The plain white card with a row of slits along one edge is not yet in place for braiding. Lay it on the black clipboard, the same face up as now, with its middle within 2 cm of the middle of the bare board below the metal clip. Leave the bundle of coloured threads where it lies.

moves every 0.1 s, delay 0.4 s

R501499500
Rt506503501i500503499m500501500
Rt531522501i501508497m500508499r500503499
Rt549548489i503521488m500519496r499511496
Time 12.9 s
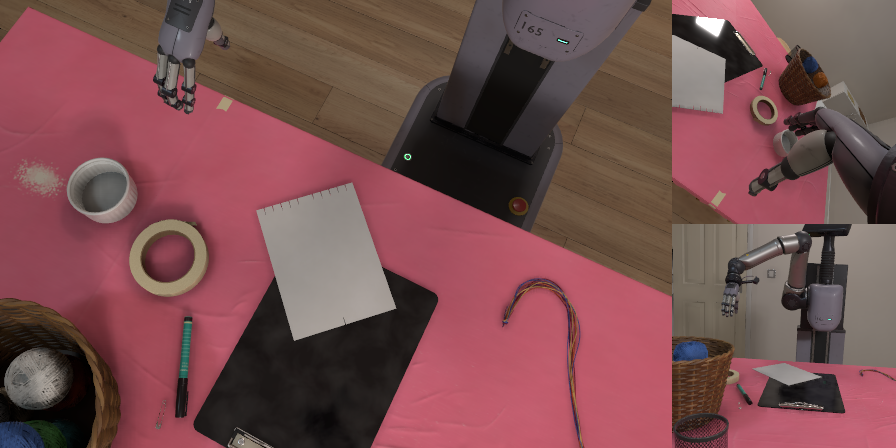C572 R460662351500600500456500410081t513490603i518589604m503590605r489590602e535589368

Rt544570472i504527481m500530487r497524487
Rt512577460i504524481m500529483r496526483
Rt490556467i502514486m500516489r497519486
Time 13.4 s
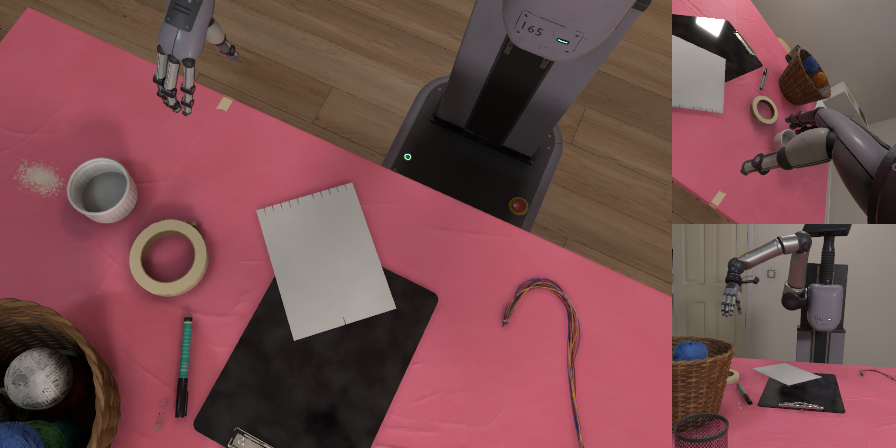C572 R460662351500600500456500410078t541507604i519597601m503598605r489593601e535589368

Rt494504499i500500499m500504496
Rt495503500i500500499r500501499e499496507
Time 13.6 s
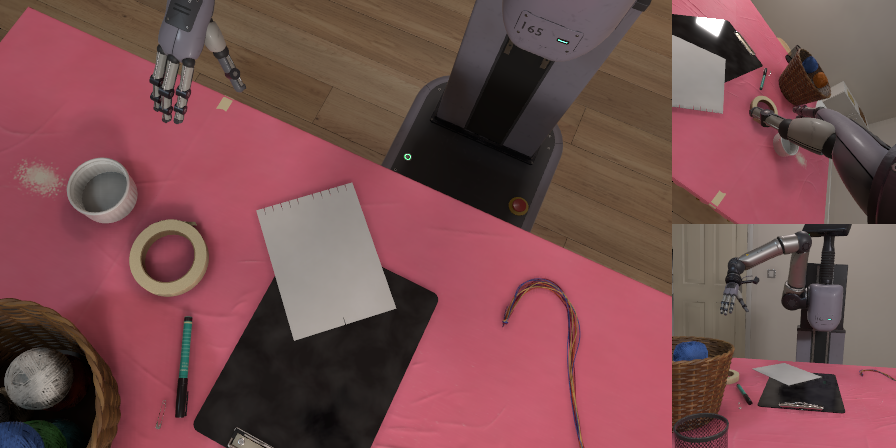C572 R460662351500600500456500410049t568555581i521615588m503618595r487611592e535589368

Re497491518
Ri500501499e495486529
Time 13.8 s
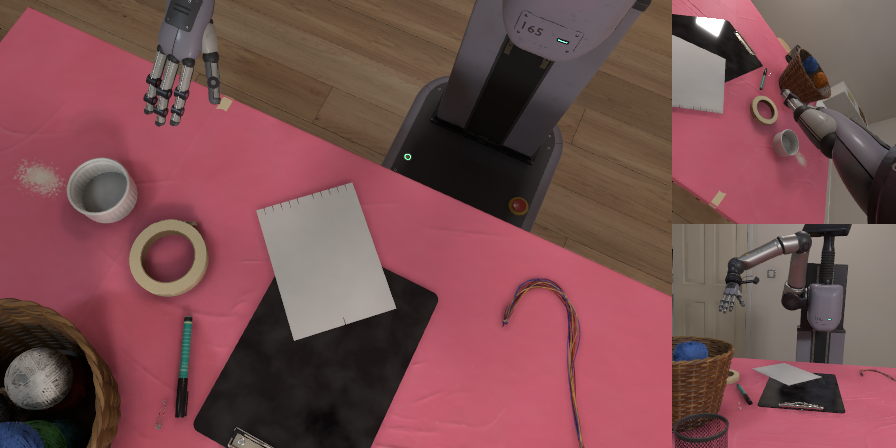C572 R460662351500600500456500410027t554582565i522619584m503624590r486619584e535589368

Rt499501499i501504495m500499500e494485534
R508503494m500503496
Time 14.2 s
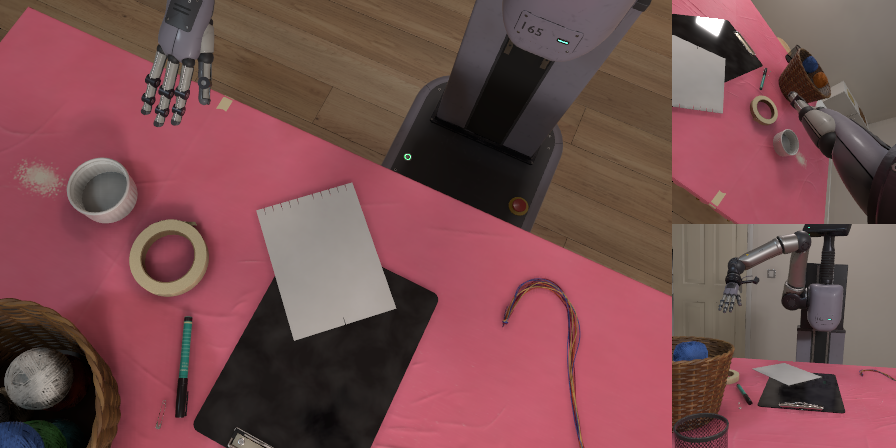C572 R460662351500600500456500410023t548586563i522617586m503626589r485622582e535588370

R540522464500497500500e525505483
R546527459500497500500m500499500e523504488
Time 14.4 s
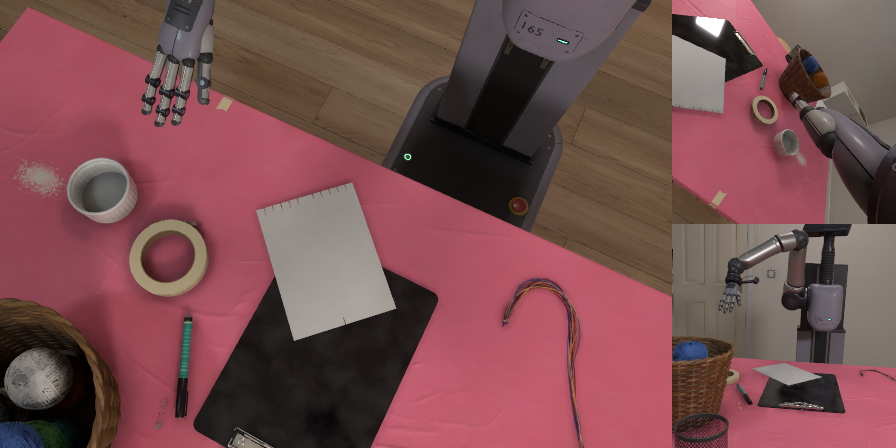C572 R460662351500600500456500410022t547587563i522617586m503626590r485622582e534586375

R548530458500497500500m500503497e521504490
R549533458500497500500e516503492
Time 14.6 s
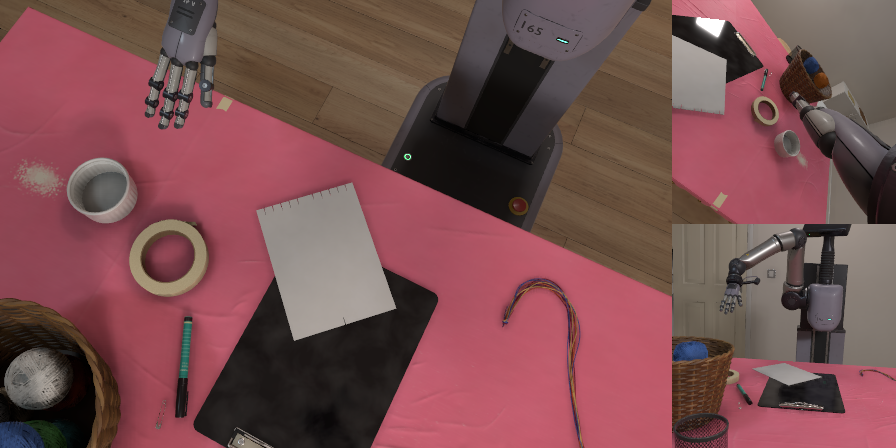C572 R461663350500600500456500410022t547587563i522618585m503626590r485622582e534585377

R548535458500497500500e506502496
R547538459500497500500m500500499e495501499
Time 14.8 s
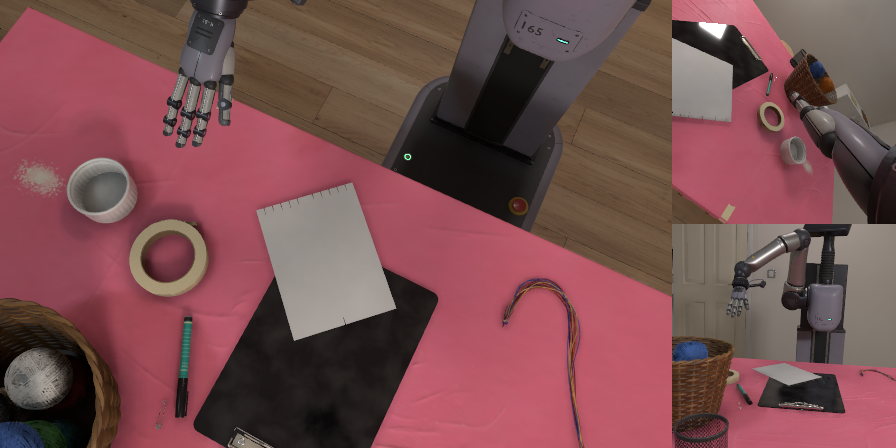C572 R467666344500600500457500410023t547587563i522618584m503626589r485622582e538585374

R546539460500496500500m500500499e489503495
R545542462500496500500e489509484
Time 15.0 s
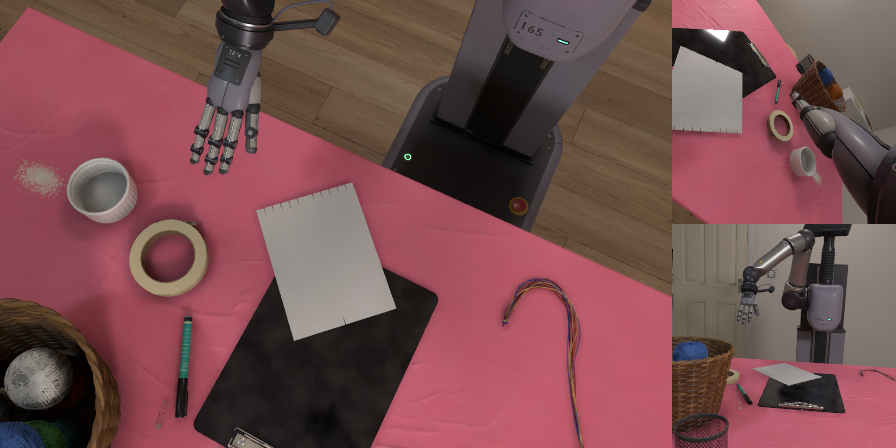C572 R477672336500600500459500409022t547587563i522618584m503626590r485622582e543586372

R543545464500496500500m500499500e495517472
R539547467m500503496e500523465
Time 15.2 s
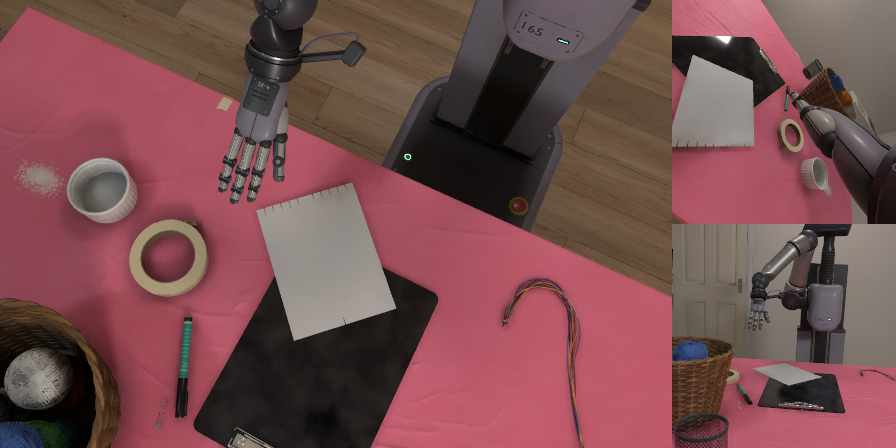C572 R482676330500600500460500408023t547587563i522618584m503628587r485622582e544587371

R534547471499497500500e502527463
R526541478e501526467
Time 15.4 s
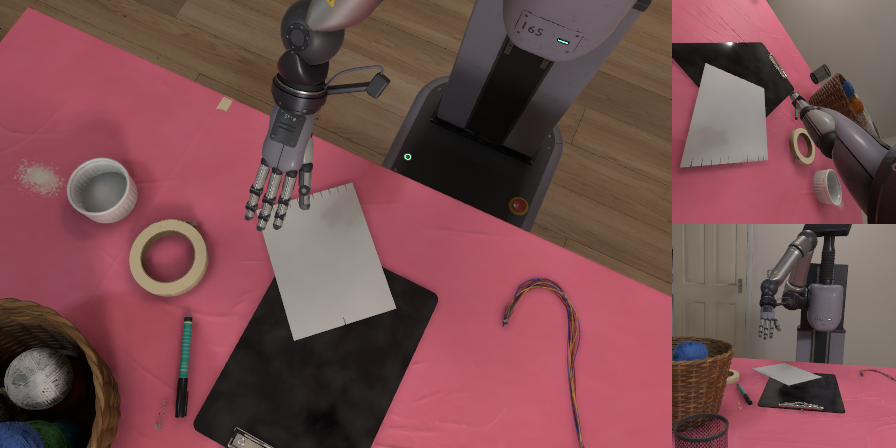C572 R490683324500600500462500407023t547587563i522618584m503626589r485622582e543587371

R519534484499498500500e500522474
R512522490e499515483
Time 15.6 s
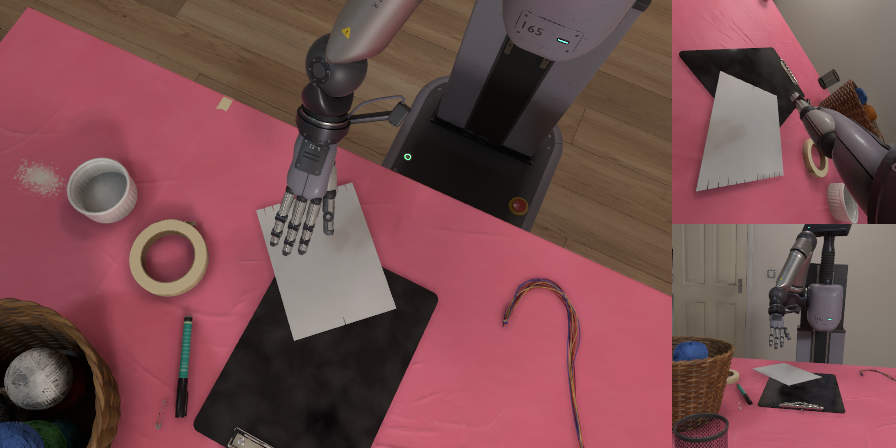C572 R497690318500600501464500407022t547587563i522618584m503625590r485622582e541589367

R507512495e500509491
hold
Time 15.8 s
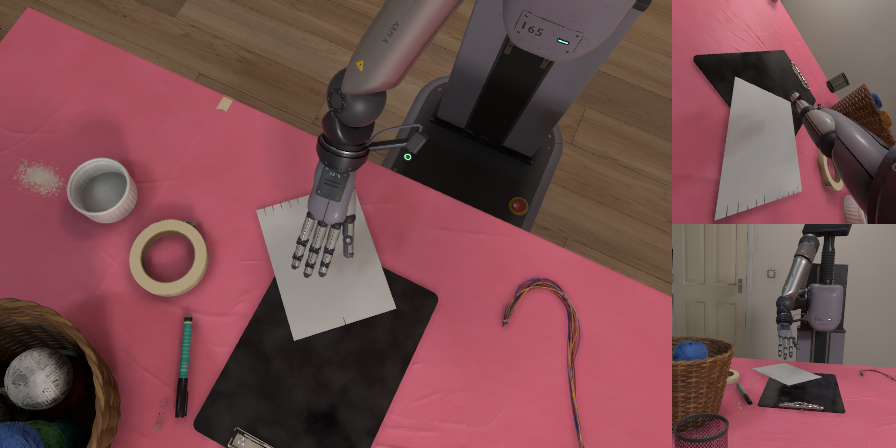C572 R504700312500600501466500406022t547587563i522618584m503626590r485622582e542595359

hold
hold
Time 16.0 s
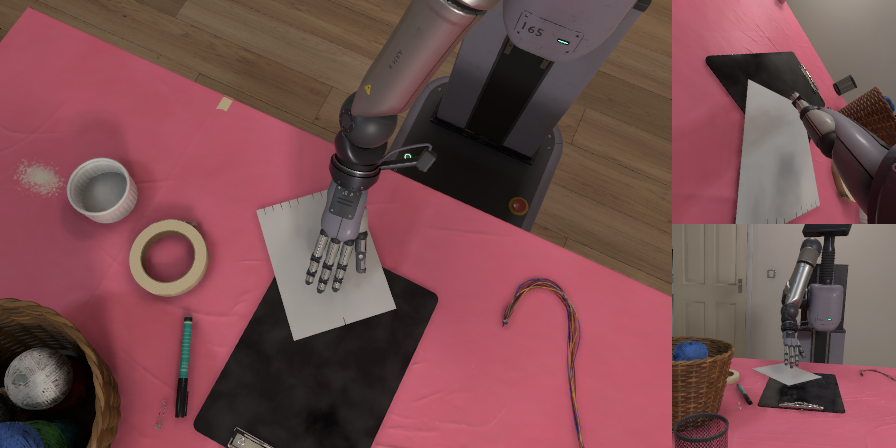C572 R506704310500600500467500406022t547587563i522618584m503626589r485622582e542597357

hold
hold
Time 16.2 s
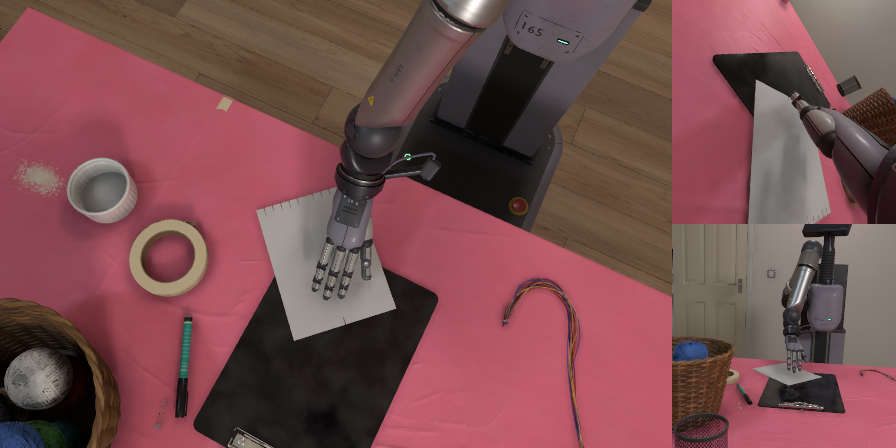C572 R508707309500600500468500405022t547587563i522618584m503626589r485622582e542599355

hold
hold
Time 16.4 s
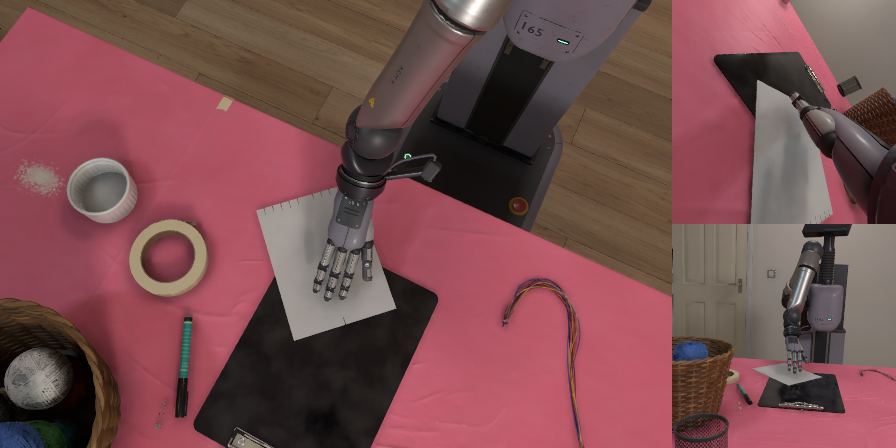C572 R508707309500600500467500405022t547587563i522618584m503626589r485622582e542599354

hold
R501506500e497504496
R501513500e493508492
R501515500e492510491
R500513499e492508493
R501508492e490506496
R501504483e487504498
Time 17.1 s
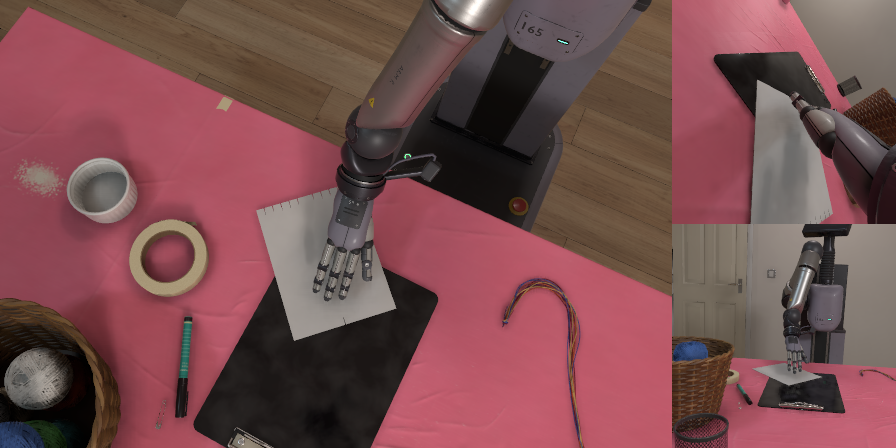C572 R508708309500600500468500405022t547587563i522618584m503626589r485622582e541600353

R501502471m501502497e485506497
R501501460
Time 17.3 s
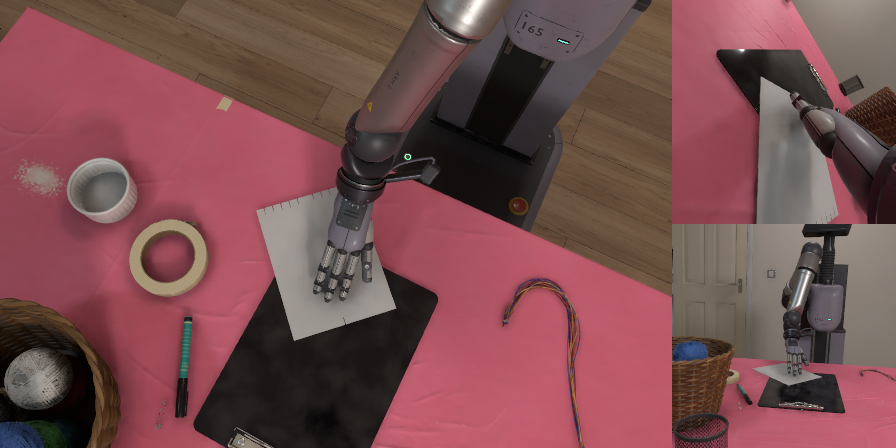C572 R508710309500600500467500405022t547587563i522618584m503626589r485622582e540601353

R502501450
R502501444m501501497
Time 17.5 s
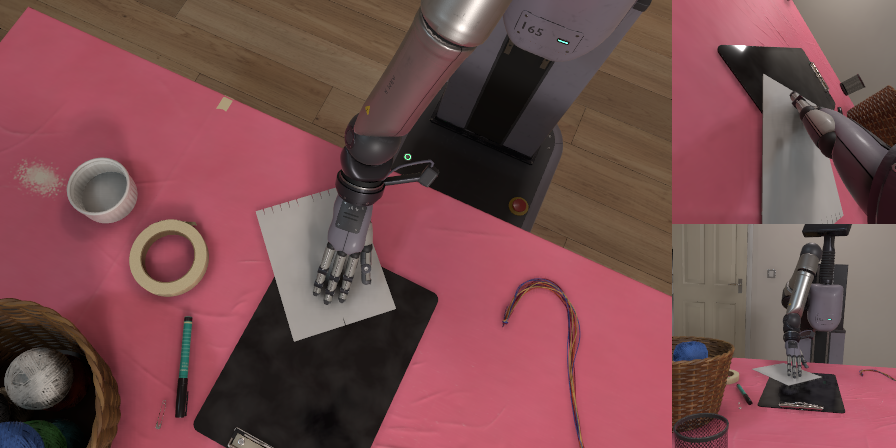C572 R508712307500600499467499405023t547587563i522618584m503628587r485622582e538602352

R502501445m501501497
R502500452m501501497
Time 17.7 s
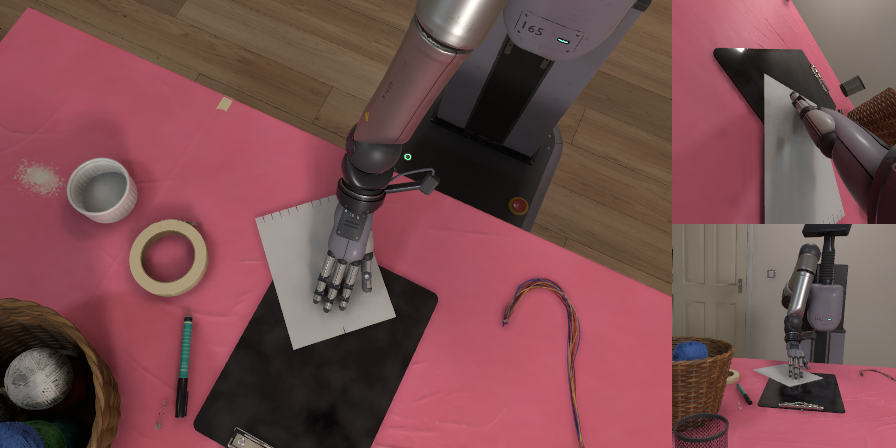C572 R508712304499600499467499405023t547587563i522618584m503628587r485622582e537603351

R502500462i500502497m501500497
R502500472m501498500
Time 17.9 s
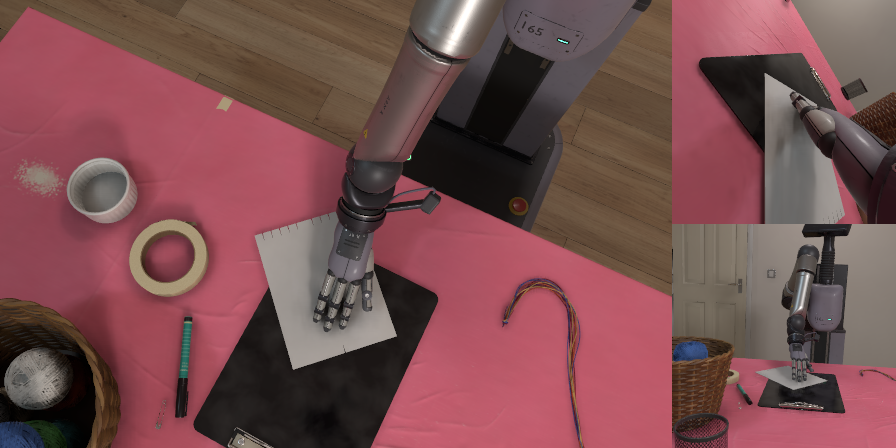C572 R508712297499600499467499405024t547587563i522618584m503629586r485622582e535605350

R501500483m501498499
Ri500502497m501501497
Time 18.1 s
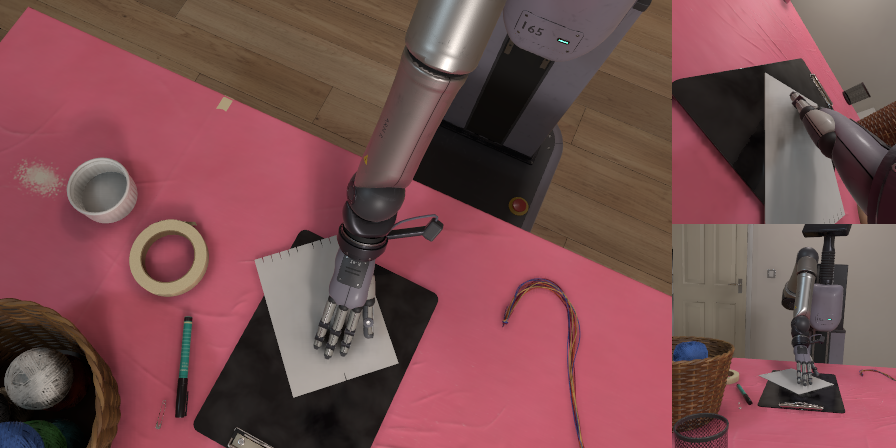C572 R508712285500600500467499405024t547587563i523618584m503629586r485622582e532609347

Ri500502496m500503495
Rm500501499
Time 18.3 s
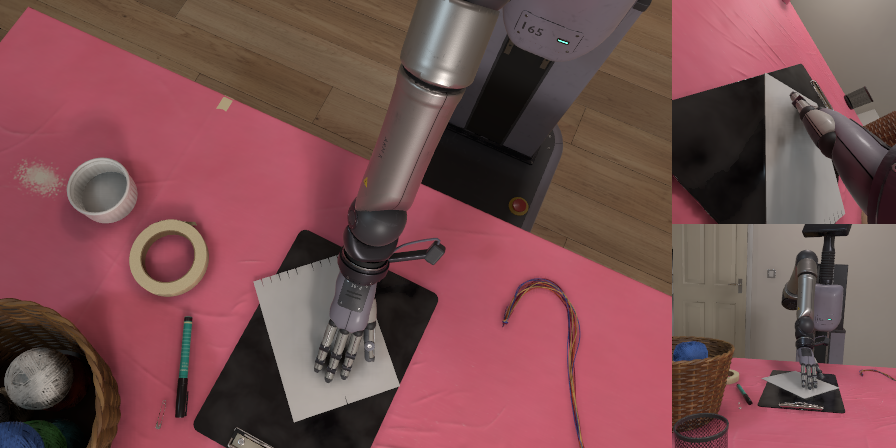C572 R509712281500600500467500405025t547587563i523619584m504630585r485622582e532610346

Ri500503496m499501500
Rm499498505
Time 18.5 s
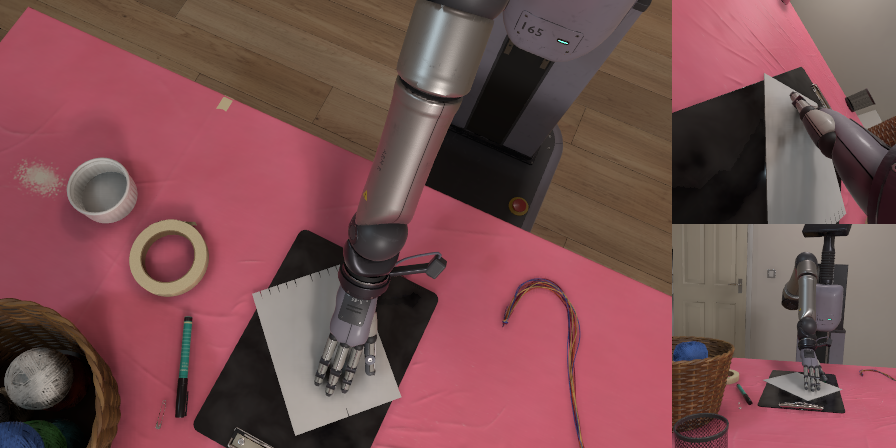C572 R509712277500600500467500405024t547587563i522619584m504629584r485622582e531612345

R501495500i500502496
R501488500i501502496m500499503
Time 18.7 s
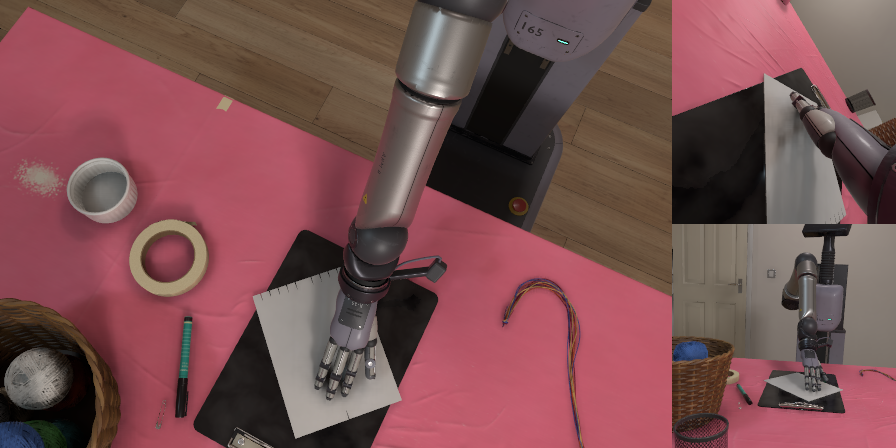C572 R509712276500600500467500405024t547587563i522619584m504630582r485622582e531613345

R502475503i500500499m500499502
R504462509
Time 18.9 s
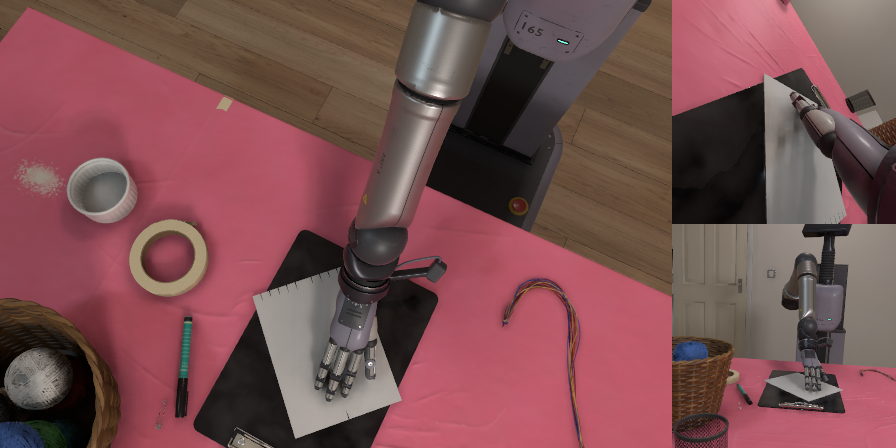C572 R509712276500600500467500405025t547587563i522619583m504630581r485622582e530613345

R507452520
R512449532i500500499
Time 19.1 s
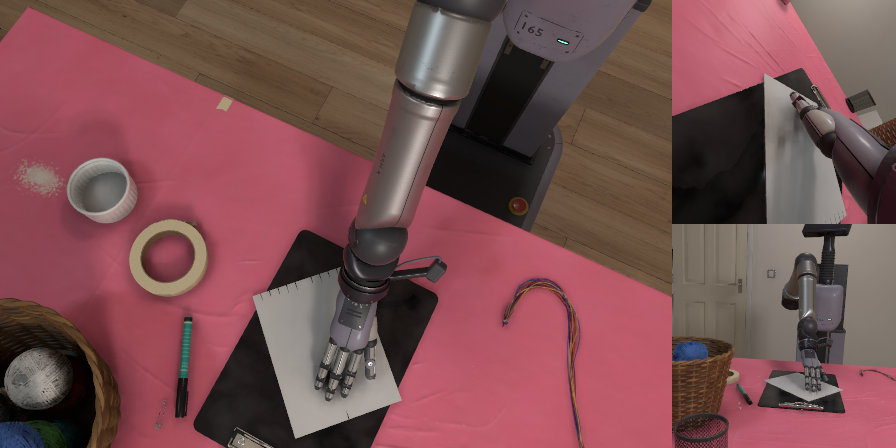C572 R509712276500600500467500405025t547587563i522619583m503630584r485622582e530612345

R515453540i501503496
R516463542
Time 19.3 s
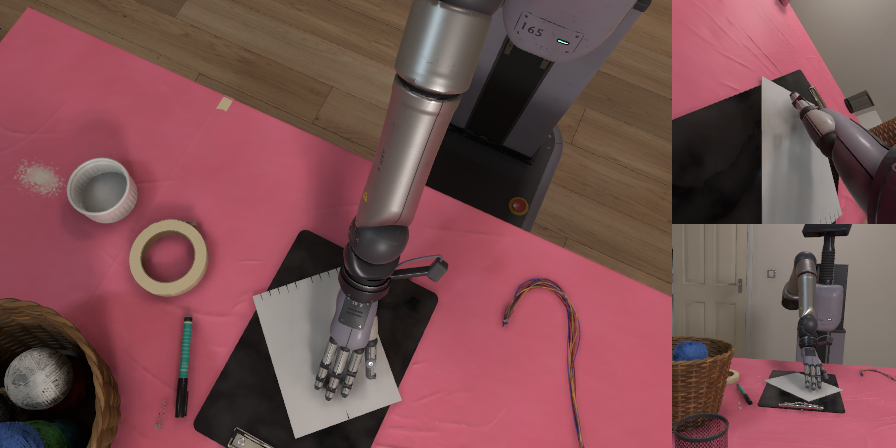C572 R509710276500600500467500405025t547587563i522619583m503630585r485622582e530611347

R513476534
R508487521
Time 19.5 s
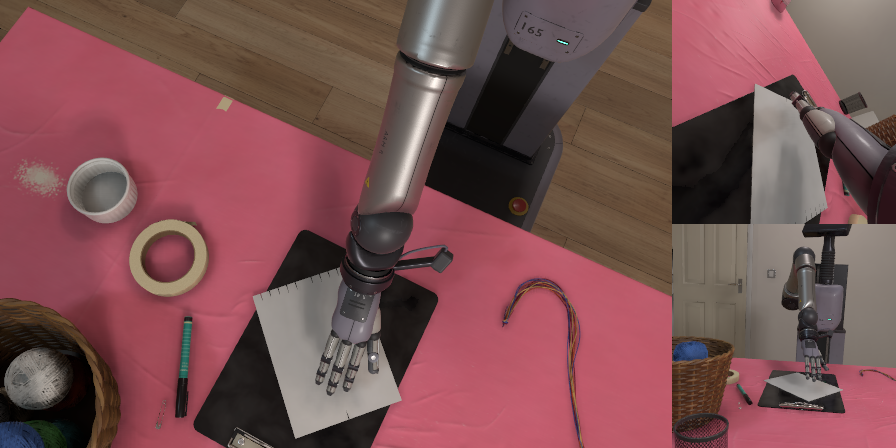C572 R509702278500600500467500405024t547587563i522618585m503629586r485622582e530605351

hold
hold
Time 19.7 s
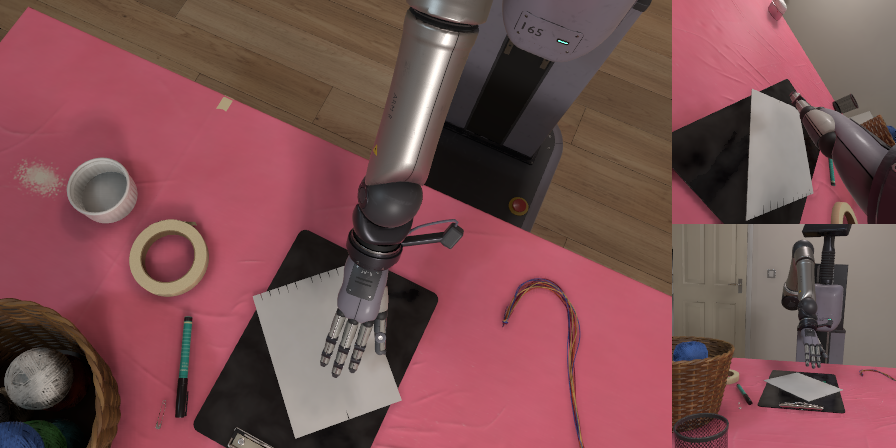C572 R512693286500600499467499405023t547587563i522617586m503629586r485622582e534595361

hold
hold
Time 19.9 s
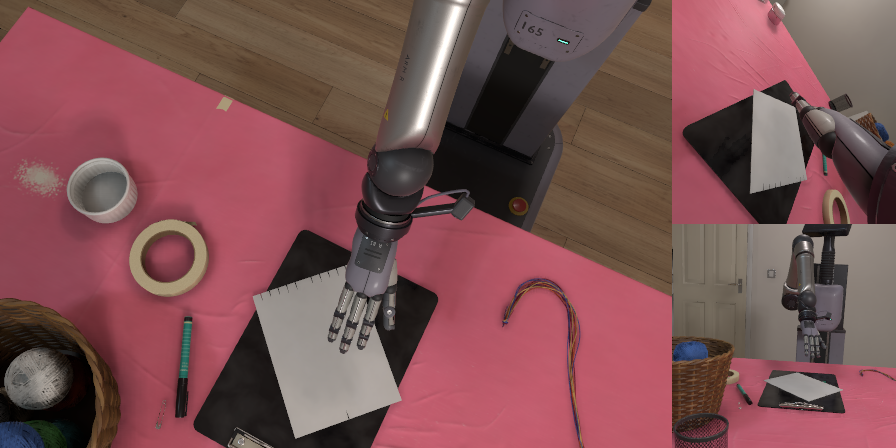C572 R514689291500600499467499405024t547587563i522618585m503629586r485622582e535592363

hold
hold
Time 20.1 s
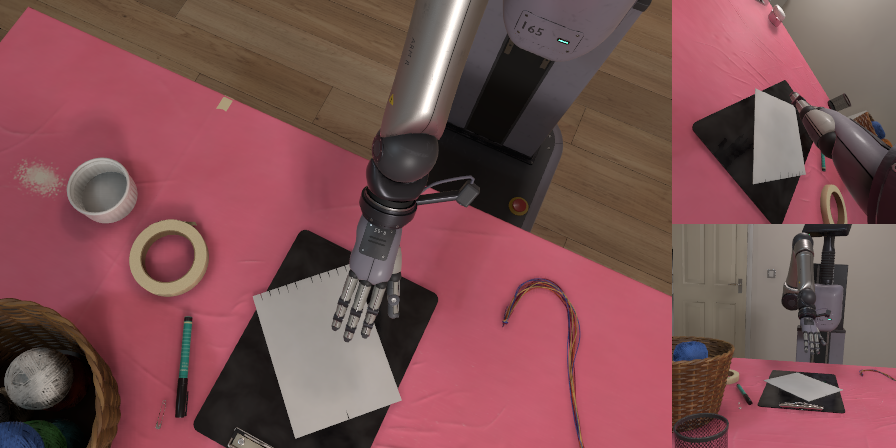C572 R514688293500600500467499405024t547587563i523618584m503629586r485622582e535591365

hold
hold
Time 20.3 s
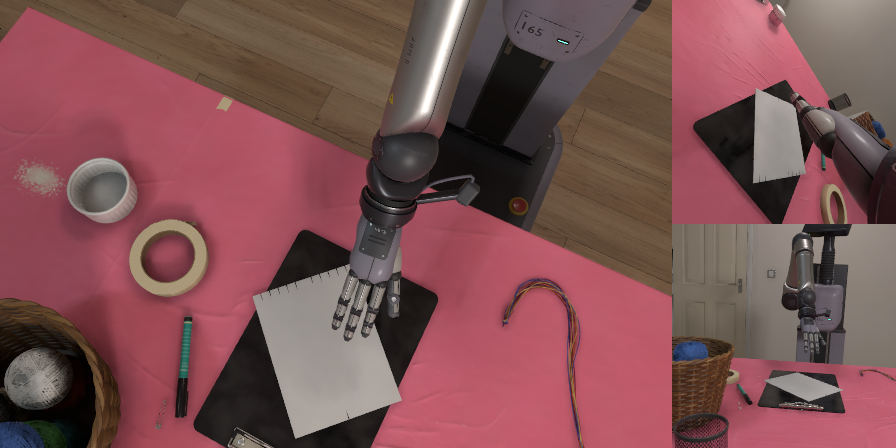C572 R514688293500600500467500405024t547587563i523618584m503629586r485622582e535591365

hold
hold
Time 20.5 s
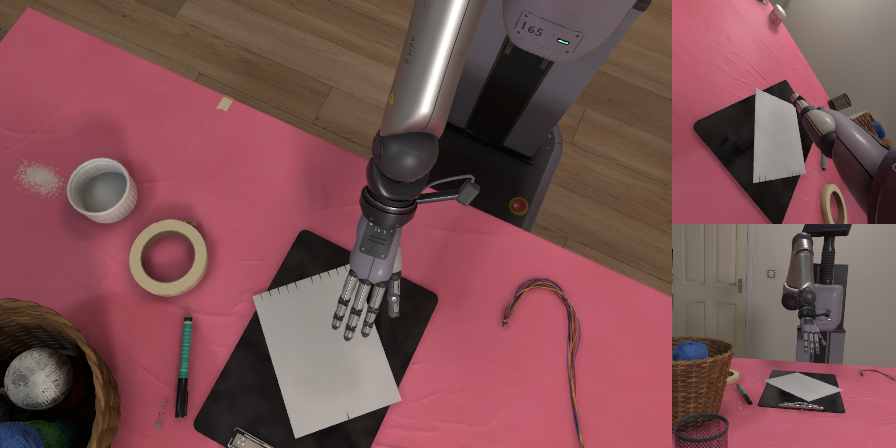C572 R514688293500600500467500405024t547587563i523618584m503629586r485622582e535591365

hold
hold
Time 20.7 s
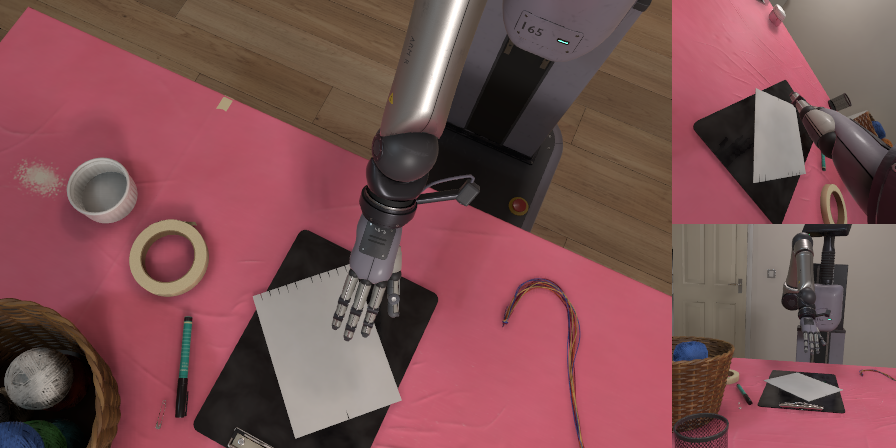C572 R514688293500600500467500405024t547587563i523618584m503629586r485622582e535591365

hold
hold
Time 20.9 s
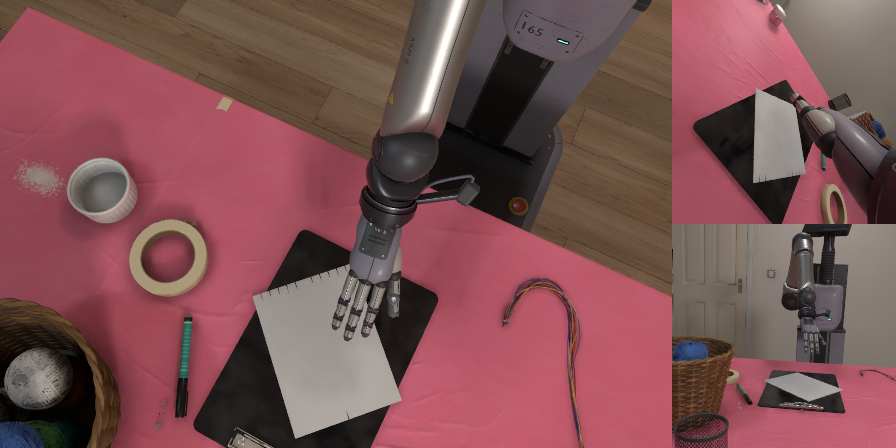C572 R514688293500600500467500405024t547587563i523618584m503629586r485622582e535591365

done
